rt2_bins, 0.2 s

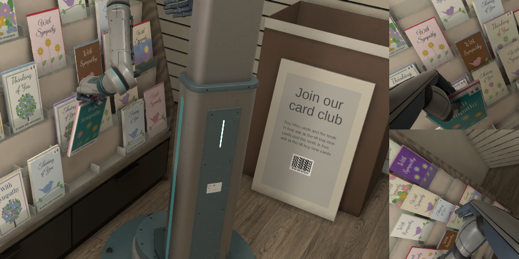R 343 -22 855, 7 99 -14, 87 -13 -48, 93, tips 15 -10 122, 21 103 119, 4 105 123, -13 105 119, -28 101 98. L 185 270 583, 38 -5 -92, -77 -57 -28, 9, tips 15 -36 123, 21 -60 122, 3 -59 123, -9 -32 78, -19 -32 70. Camera -1293 626 1307, 80 -39 -46, -38 -92 10

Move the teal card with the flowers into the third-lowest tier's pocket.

0 128 128 128 128 128 128 0 128 128 128 128 128 128 128 128 128 128 128 128 128 128 128 124 125 165 132 120 128 255 128 125 126 128 130 126 129 130 126 128 128 128 128 128 128
